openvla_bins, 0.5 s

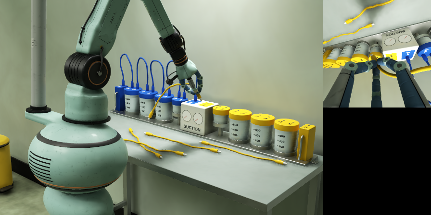R 146 -69 1904, 43 77 48, -9 -49 87, 4, tips 0 -9 142, 11 2 146, -10 3 146. Base. Camera 676, 0 -96 -27

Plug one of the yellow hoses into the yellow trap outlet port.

130 128 128 129 127 129 34 128 128 128 128 128 128 128 128 128 128 128 128
